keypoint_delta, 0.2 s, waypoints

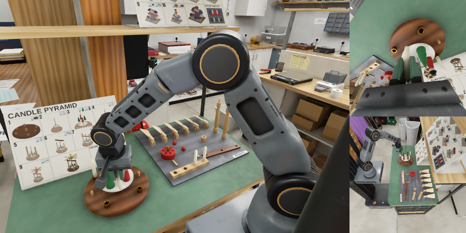R -172 468 486, -1 98 17, -100 1 -9, 13. Base. Camera 622, 1 47 88, 100 -2 0

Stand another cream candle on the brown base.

R468516479486500504497499498
